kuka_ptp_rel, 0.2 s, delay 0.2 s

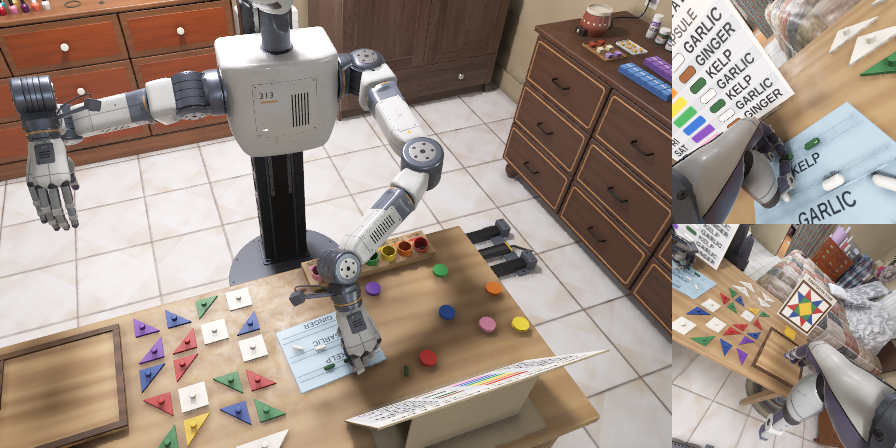R joints -40 73 82 119 89 -96 12, 354 -493 278, 0 0 -100, 100 0 0, 96, tips 15 -12 123, 21 106 124, 4 106 125, -13 107 122, -28 104 102. L joints 81 9 -98 64 -131 66 -102, 701 10 3, 0 0 -100, -99 -16 0, 0, tips 18 -35 105, 19 -56 107, 6 -43 70, -10 -40 62, -21 -40 56. Torso joints 580. Base. Camera 1266 -196 1025, -68 20 -71, 27 96 1

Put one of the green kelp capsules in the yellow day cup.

R: PTP_REL {A1 -0.05, A2 0.12, A3 -0.11, A4 -0.08, A5 -0.04, A6 0.11, A7 0.04}
L: PTP_REL {A1 1.89, A2 4.41, A3 0.34, A4 7.70, A5 0.53, A6 2.55, A7 1.37}
